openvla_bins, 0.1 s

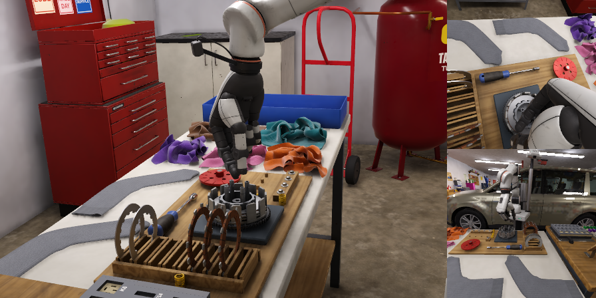R 29 37 1009, 18 95 -25, -35 30 89, 0, tips 21 52 176, 23 81 178, 9 62 105, -14 57 93, -30 56 84. Base. Camera 506, -4 -95 -30

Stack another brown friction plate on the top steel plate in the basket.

125 132 113 146 107 128 0 128 128 128 128 128 128 128 128 128 128 128 128 128 128 128 128 128 128
